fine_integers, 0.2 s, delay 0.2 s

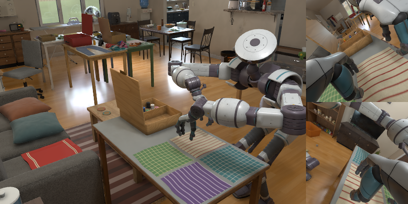R 519 -1 104, 0 0 -100, -10 100 0, 57, tips 21 19 153, 30 97 155, 6 97 155. L 702 74 86, 1 1 -100, -23 97 1, 55, tips 21 -20 153, 30 -96 155, 5 -96 154. Base. Camera 1440 1294 915, -36 -84 -40, -91 41 -3
51942,-145,10412,1559,-31330,-10,5703,2133,1914,15341,3010,9656,15468,566,9657,15488,70199,7377,8571,-3578,31075,117,5535,2089,-2003,15301,2994,-9570,15476,527,-9587,15430,0,0,0

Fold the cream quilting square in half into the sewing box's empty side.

52264,3635,6350,3169,-31274,-67,5673,2125,1939,15340,3005,9672,15469,565,9645,15489,70513,7423,5720,-3205,31119,127,5562,2115,-2021,15305,2991,-9587,15476,530,-9597,15428,26,-15,-2
